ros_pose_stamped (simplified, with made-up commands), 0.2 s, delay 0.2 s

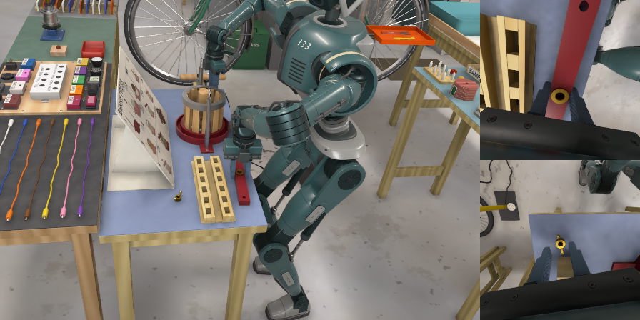R 302 -356 44, 0 0 -100, -20 98 0, 30. L 300 174 14, 0 0 -100, -100 8 0, 32. Base. Camera 598 1235 872, -22 -78 -59, -98 20 9
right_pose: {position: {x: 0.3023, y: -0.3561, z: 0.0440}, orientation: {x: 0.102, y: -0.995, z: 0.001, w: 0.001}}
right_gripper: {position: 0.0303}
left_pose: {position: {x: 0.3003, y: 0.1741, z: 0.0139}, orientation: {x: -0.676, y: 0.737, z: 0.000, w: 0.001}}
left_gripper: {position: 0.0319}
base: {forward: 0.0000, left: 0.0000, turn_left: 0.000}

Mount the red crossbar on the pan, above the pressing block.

right_pose: {position: {x: 0.3021, y: -0.3560, z: 0.0440}, orientation: {x: 0.102, y: -0.995, z: 0.001, w: 0.001}}
left_pose: {position: {x: 0.2984, y: 0.1629, z: 0.0279}, orientation: {x: -0.676, y: 0.736, z: 0.000, w: 0.002}}
left_gripper: {position: 0.0013}
base: {forward: -0.0001, left: -0.0001, turn_left: 0.000}
